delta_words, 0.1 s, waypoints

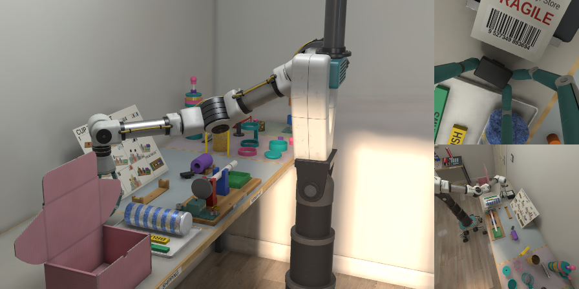R -364 827 1911, 0 100 0, 52 0 85, 39, tips 0 -50 200, 12 7 200, -12 7 200. Base. Camera 869, 0 30 96, 100 0 0

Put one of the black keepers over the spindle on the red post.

R left 1 up 1 near 1 close 14t500515499i495488497m505488497 B500501500
